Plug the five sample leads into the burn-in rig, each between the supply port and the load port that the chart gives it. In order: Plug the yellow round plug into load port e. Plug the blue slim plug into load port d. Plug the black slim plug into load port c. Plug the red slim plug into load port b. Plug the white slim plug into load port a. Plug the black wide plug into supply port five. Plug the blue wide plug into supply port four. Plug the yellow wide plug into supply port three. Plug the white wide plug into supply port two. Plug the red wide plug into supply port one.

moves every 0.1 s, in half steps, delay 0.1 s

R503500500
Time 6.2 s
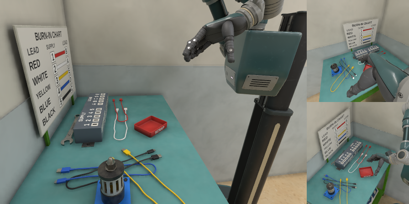C523 R538515369467578446415500552096t515488623i521606624m504606625r487607622l472604602e548447450

Rm500498500
Ri498500500m500481499r500489501l500498501
Ri496500500m500456485r500458494l502476507
Ri495500500m502445462r502437467l506446496
Rm502459456r503450447l507439468
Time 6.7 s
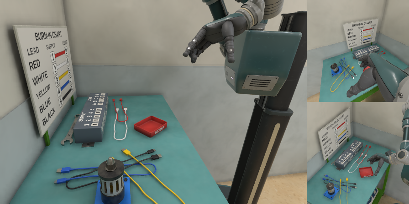C523 R538515369467578446415500552086t515488623i518605624m504572617r487577620l473589608e548447450

Ri498500500m502483469r502477457l505462455
Rl501489465
Rm500499494l500500486
Ri500499500m500500496r500501495l500501494
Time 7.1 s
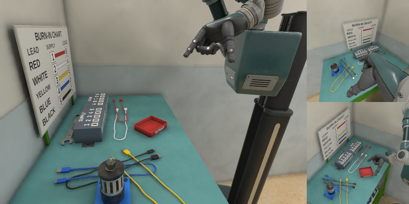C523 R538515369467578446415500552072t515488623i516605624m506544578r490539571l478538564e548447450

R503498500t500506501i500494501m500500497
R503494500t500511501i500489501e513490503
R503492500t500512501i500486498e517488504
Rt500511499i499486492
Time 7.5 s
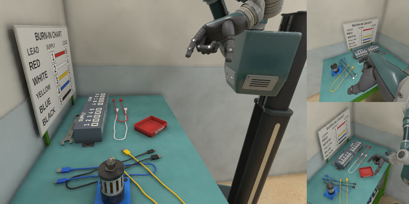C523 R538514369467578446415500552059t515496624i516596625m506544575r490540566l478539560e549446451

Rt500511493i500486484
Rt500512485i501489485
R501500498t500510484i501490491
Rt501509489i502490498
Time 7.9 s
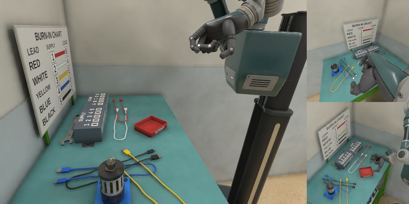C523 R538514369467578446415500552034t516512614i516577609m506544575r490540566l478539560e550445451

Rt501512495i501489500
R504500498t501511498i500495500
Rt501507500i500499500
Rt500503498i501494497m500500498r500500499l501500498
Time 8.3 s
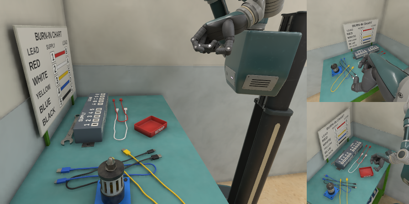C523 R538514369467578446415500552015t517525606i517568608m506544575r490540566l478539560e550445451

Rt500496500i501498500m500500499r500499500l501500500
Rt500501500i500499500m500500501r501500500
Rt501503501m500500501r500500501
R504494498
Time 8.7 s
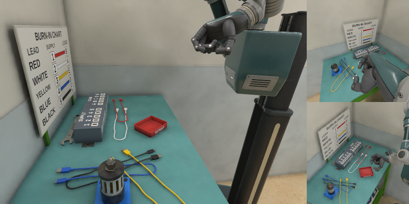C523 R538514369467578446415500552014t517525606i518565607m506544574r490540566l479539560e550445451

R504480498t500506498i501493498m500500499r500500499l500500499e503480500
R503464500t501512495i503486494m500500497r500500497l500500497e501464498
R503456500t500499500i500501500m500500501r500500499l500500499e500454500
R503460500t500496502m500500501r500500501l500500501e498458499
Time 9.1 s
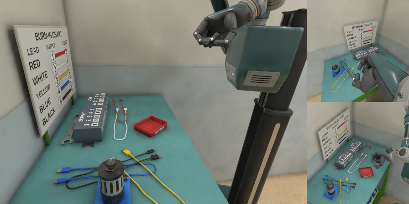C523 R538508369467578446415500552000t518535604i520556604m506544572r490540565l479539558e551441451

R503470500m500500502e498466499
Ri499503501
hold
hold
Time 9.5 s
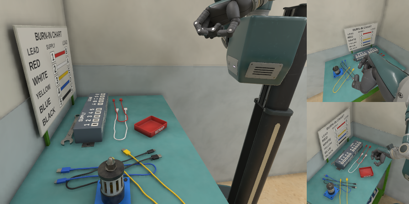C523 R539504369467578446415500552011t518529607i518565607m506543574r490540566l479539560e551435451

hold
hold
hold
Re483510499
Re473518498
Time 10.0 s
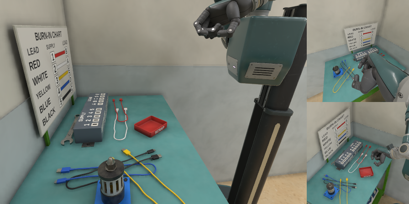C523 R538503369467578446415500552011t518529607i518565607m506543574r490540566l479539560e551435451

R500500500
hold
hold
hold
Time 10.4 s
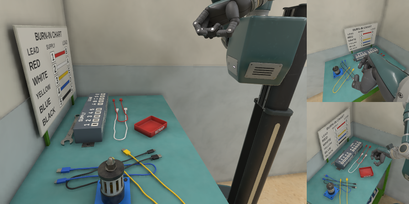C523 R538503369467578446415500552011t518529607i518565607m506543574r490540566l479539560e547437450

hold
hold
B500502501
B499507503
B499516507
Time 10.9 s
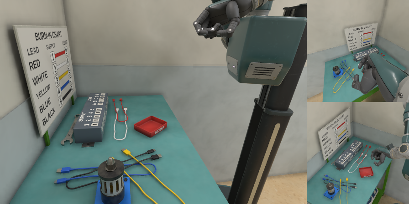C523 R538503369467578446415500552011t518529607i518565607m506543574r490540566l479539560e547437450

B498525512
B497534516
B496541519
B496548522
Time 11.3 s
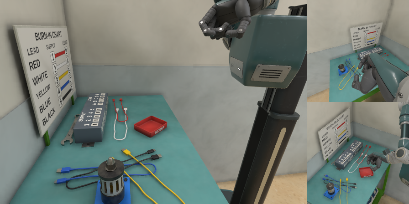C523 R540503352470578445412500548011t518529607i518565607m506543574r490540566l479539560e546437433

B495553525
B495557527
B494560528
B494563529
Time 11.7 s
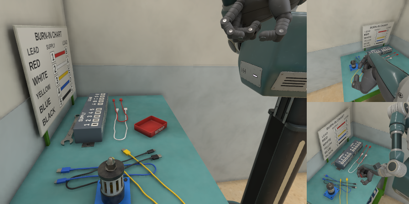C523 R545503323474578443409500541011t518529607i518565607m506543574r490540566l479539560e544437405

B494563529
B494562529
B494559528
B495556526
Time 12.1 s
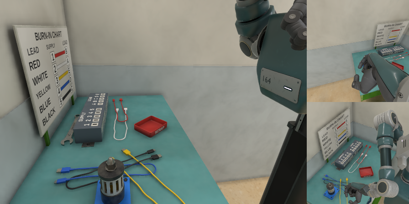C523 R552504295478578441406500534011t518529607i518565607m506543574r490540566l479539560e545437381

B495551524
B496546521
B497539518
B498531514
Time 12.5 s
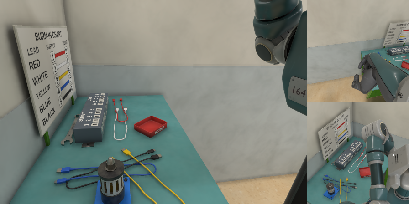C523 R561504270482578440404500528011t518529607i518565607m506543574r490540566l479539560e548437355

B498523511
B499514507
hold
hold
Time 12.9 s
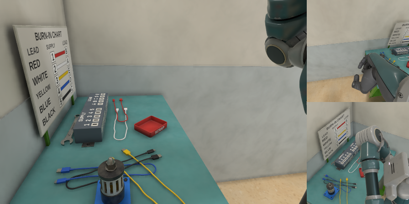C523 R565504261484578439403500525011t518529607i518565607m506543574r490540566l479539560e549437342

B500500500
R497498500498502499500
R483496496497510495500
R450492497493526489500
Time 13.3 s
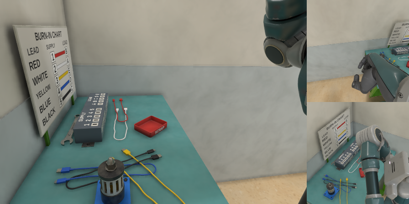C523 R564503261484577439404501526011t518529607i518565607m506543574r490540566l479539560e549437342

R411490504490544481500e460522516
R375494513485562472500e443536525
R342506530484578466500e432546534
R317524553485592462500e427556541
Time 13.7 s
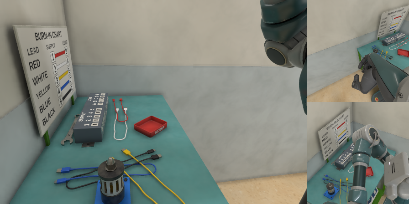C523 R542502262474575440420519558011t518528607i518565607m506543574r490540566l479539560e541442345

R303548580489604460500e422568547
R301574610494612461500e422578550
R312600640501616462500
R336622665508616462500
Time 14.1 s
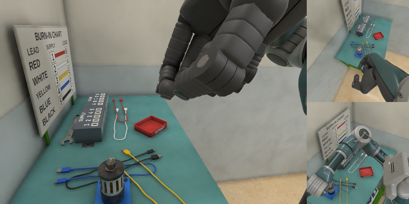C523 R500514282458582461490539592011t518528607i518565607m506543574r490540566l479539560e525455355

R369634682514612465500
R404636686520604470500
R437628682525594474500
R465612664528582476500
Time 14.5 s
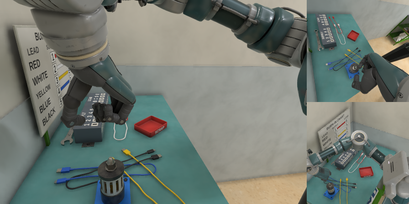C523 R474543322466594503567522571011t518528607i518565607m506543574r490540566l479539560e513476368

R485590639527566481500e486566533
R497568607523550485500
R502544572516532493500
R505522538508516496500
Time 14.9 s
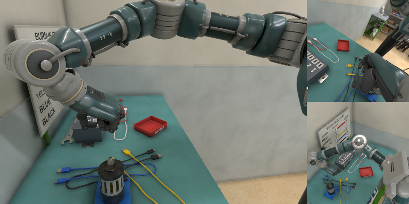C523 R471562352487594532594501534011t518528607i518565607m506543574r490540566l479539560e509492377

R504506511504506498500
hold
hold
hold
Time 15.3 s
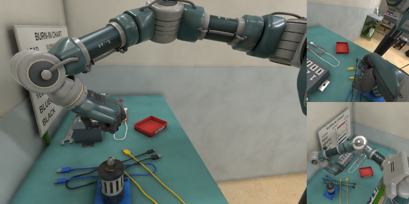C523 R472563354489593534595499532011t518528607i518565607m506543574r490540566l479539560e509493377

R503498500
R503500500
R503516500
R503540497
R503564497
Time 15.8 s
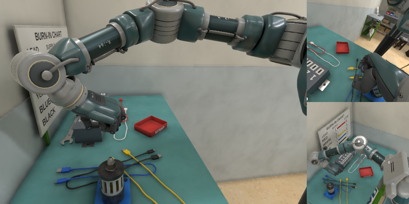C523 R472564354489593534595500532011t518528607i518565607m506543574r490540566l479539560e509493378

R504578498499500502500
R503582500
R504576498
R503562497
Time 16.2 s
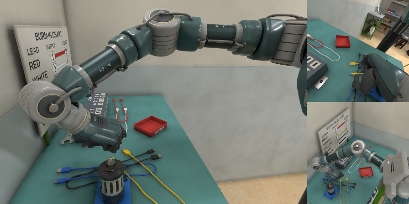C523 R472579354489593534595500532011t518528607i518565607m506543574r490540566l479539560e508502375

R504546498
R503526500
hold
hold
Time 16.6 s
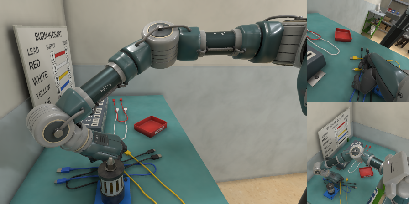C523 R472590354489593534595500532011t518528607i518565607m506543574r490540566l479539560e508509373

R504498498
Rt500501500i500499501
R506500499502502501500t500503499i500498500m500500499r500500499
R508502499502504501500t500501500i500499500m500500499r499500500
R513504500500506500500m500500501
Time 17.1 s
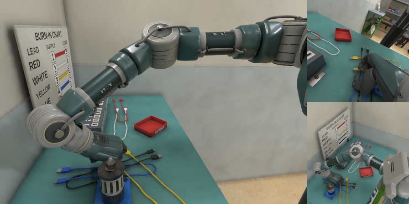C523 R472590354488593534595501531009t518530606i518564608m506543574r490540566l479539560e508509373

R513504500500508500500m500500501
R513504500500508500500
R511506499501506498500r501500500
R511508499501504498500
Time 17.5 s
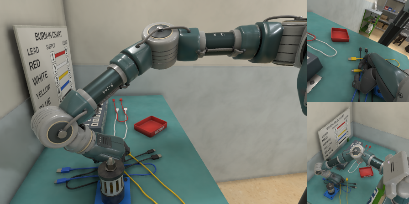C523 R474591354490593535596500526009t518530607i518564608m506543574r489540566l479539560e509510374

R510508501500504500500
R507508501
R504510501
R503510497
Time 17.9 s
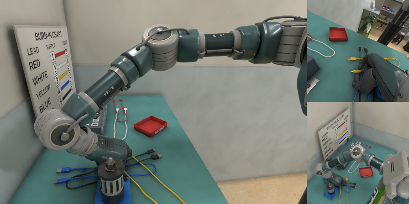C523 R476593355491593535597500524009t518530607i518564608m506543574r490540566l479539560e509511375

R503510497
R503512497
R501498498
hold
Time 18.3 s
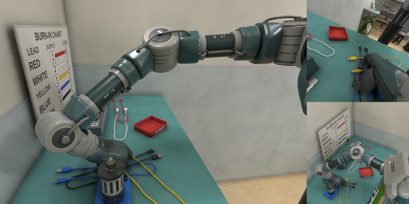C523 R476594355492593535597500524009t518530607i518564606m506543574r490540566l479539560e509512374

Ri499501502
Ri500500501
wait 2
R503502500
R503504500
R503506500
R501506498
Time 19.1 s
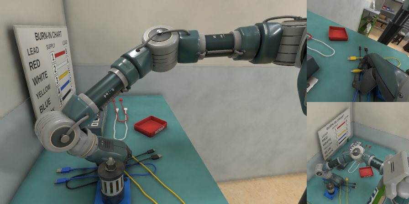C523 R476594355492593535597500524009t518530607i518564608m506543574r490540566l479539560e509512375

R501506498i499501501
hold
hold
Rt500502500i500499501
Rt500505500i500496501
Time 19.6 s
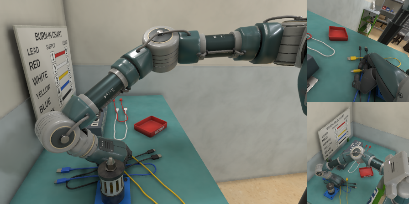C523 R476594355492593535597500524009t518530607i518564607m506543574r490540566l479539560e509512374

hold
Ri500501501
hold
Rt500501499
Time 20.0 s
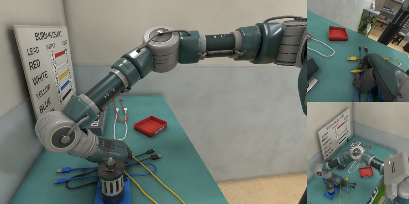C523 R476594355492593535597499524004t518534607i518563607m506543574r490540566l479539560e509512374

Rt500502500
Rt500502500
Rt500502500
Ri499501501
hold
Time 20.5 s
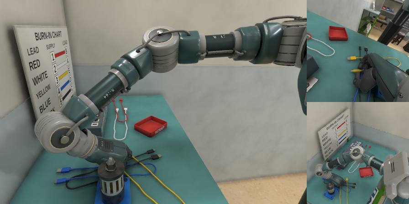C523 R476594355492593535597499524002t518537606i518564607m506543575r490540566l479539560e509512374

hold
hold
Rt500497500i500500501
Rt500500499i500497500m500500498r500500499l500500499
Rt500501500i500497501m500500499r499500500l501500500
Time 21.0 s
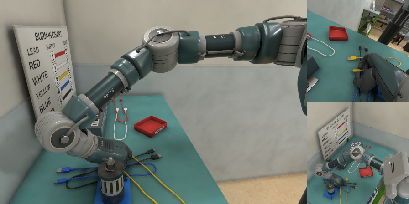C523 R476594355492593535597499524002t518537606i518564607m506543575r490540566l479539560e509512374

Ri499501501m500500501
Rm500500501
hold
hold
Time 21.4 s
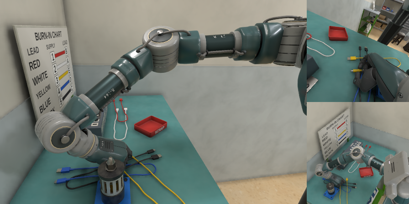C523 R476594355492593535597500524001t518538606i518564607m506543574r490540566l479539560e509512374

Rt500501500i500501501
hold
hold
hold
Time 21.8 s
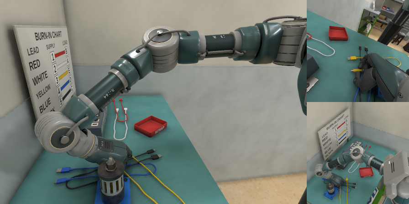C523 R476594355492593535597500524001t518538606i518565606m506543574r490540566l479539560e509512374

Ri499501501
hold
Rt500497499i500500501
Rt500501498i500497500m500500498r500501498l500500498
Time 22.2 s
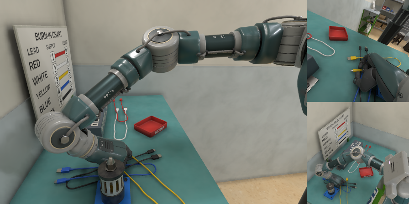C523 R476594355492593535597500524001t518538606i518565606m506543574r490540566l479539560e509512374

Rt501504496i501494498m500500497r500500497l500500497
Rt501506497i501494498m500500497
R501504498m500500497r500500497l501500497
Rt500501500i500496500m500500497r500500497
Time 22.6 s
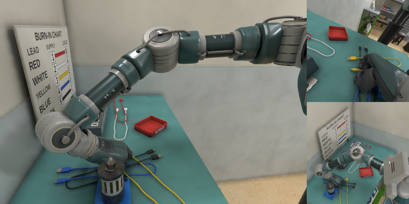C523 R476594355492593535597500524000t518541603i519563605m506543571r490540563l479539557e509512374

Rt500501500m500500497l501501498
Rt500502499i500495499m500500497r500501497l500501498
Rt500503499i500494499m500500497l500500498
Rt500504499m500500497r500501497l500500498
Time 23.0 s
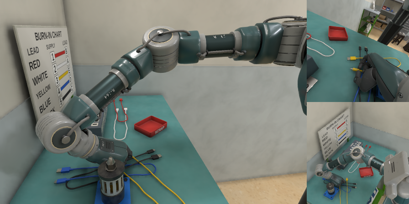C523 R476594355492593535597500524000t518541604i518562606m506544567r490541559l479540554e509512374

Rm500500497l500501498
Rt500504498i501493498r500501498
Rm500501498l500501499
Rr500501499l500501499
Rm500501499r500501499
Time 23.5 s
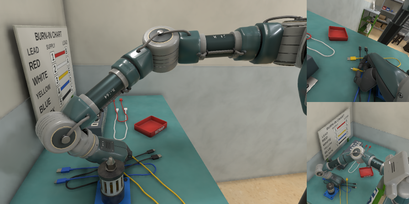C523 R476594355492593535597499524000t518542604i518562606m506544563r490542557l478542551e509512374

hold
Rr500501499
hold
R500502497t500501499i501494499m500500502r500500501l501499501
R498498499t499495501i500498500m500500506r500498506l501498505
R499496502t500490503i500501501m500499510r500498505l500499505
R499496504502502501500t500490503m500499508r500498507l500498506
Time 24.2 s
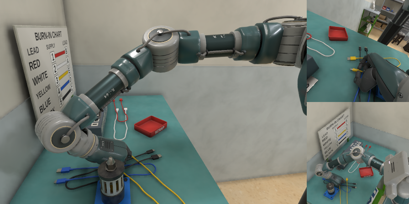C523 R476594355492593535597500524000t518539605i518561606m506544567r490541559l479540554e509512374

R499496507t500493501m500499504
R499500507m500500502r500500504l501499503
R502504504t500500499
R503508500
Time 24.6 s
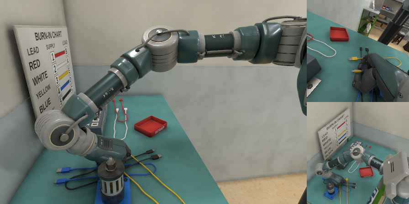C523 R475594356492593535597500524008t518530606i518563607m506543573r490540565l479539559e509512375

R503506500
R503506500t500500501
hold
Rt499499501
Ri499500501
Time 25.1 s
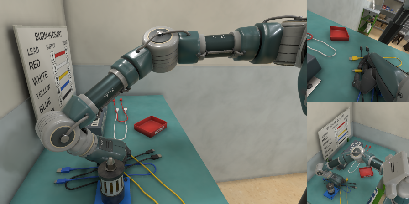C523 R475595356491593535597500524007t518531606i518563607m506543574r490540566l479539559e509512375

hold
Rt499501502i499498501
Rt500504501i501495501
hold
Rt500504500i501495500
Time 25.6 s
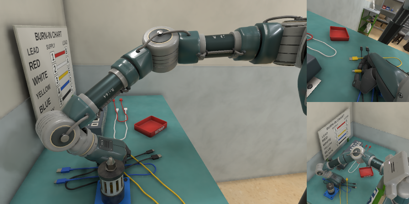C523 R475594356491593535597500524005t518533606i518561608m506543574r490540566l479539559e509512375

Ri500495500
Ri500499500
Rt500499499i500498499
Rt500503498i501496497m500500498r500500498l500500498
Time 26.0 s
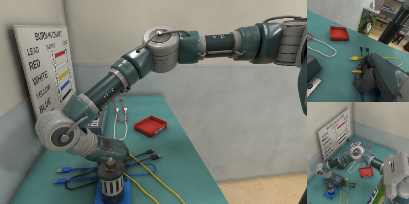C523 R475594356491593535597500524001t518534606i519557608m506543574r490540566l479539559e509512375

R504506498t500507497i501492496m500500497r500500497
Rm500500497l501500497
Ri501493497m500500497r500500497
Rt500507497m500500497r500500497l501501497
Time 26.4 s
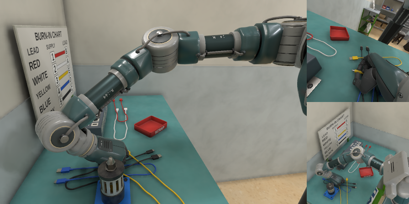C523 R475595356491593535597500524000t519535605i519555606m506544571r490540563l479539557e509512375

Rm500500497
Rt500508497i501493497m500500497r500500497l500500498
Rm500500497l500500498
Rm500500497r500501497l500500498
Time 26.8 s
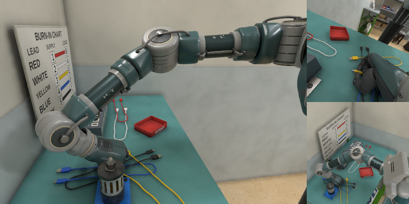C523 R475595356491593535597500524000t519535605i519555606m507544567r491540560l479540554e509512375

hold
Rm500501498l500501499
Rm500501498r499501499l500501499
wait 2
R506500499t500510496i502491496r500501499l500501499
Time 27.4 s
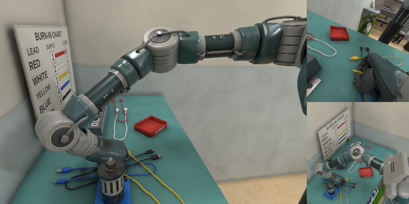C523 R475595356491593535597500524000t519535605i519554606m507545563r490542557l479541552e509512375

R506496499t501514493i503488493
R503488500
R503478500t501513493i501489493
R503464497t500508496i501493496r500501499
